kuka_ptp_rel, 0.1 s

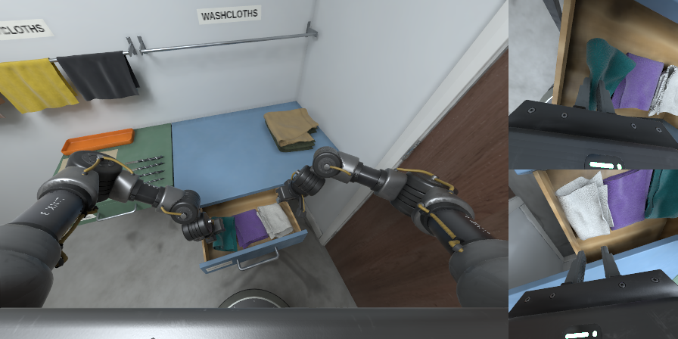R joints 57 28 -75 99 -72 -34 130, 509 -117 852, 23 24 -94, -30 94 17, 29. L joints 69 24 -125 106 -41 -44 0, 416 159 749, 28 -9 -96, 30 -94 17, 13. Torso joints 812. Base. Head 0 50. Camera 127 -1 1503, 64 0 -77, 0 -100 0

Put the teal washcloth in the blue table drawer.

R: PTP_REL {A1 -0.06, A2 0.09, A3 0.02, A4 -0.01, A5 0.11, A6 0.03, A7 -0.15}
L: PTP_REL {A1 -0.73, A2 -0.59, A3 0.16, A4 -1.56, A5 -0.44, A6 0.48, A7 -0.32}
L: GRIP(6.6)
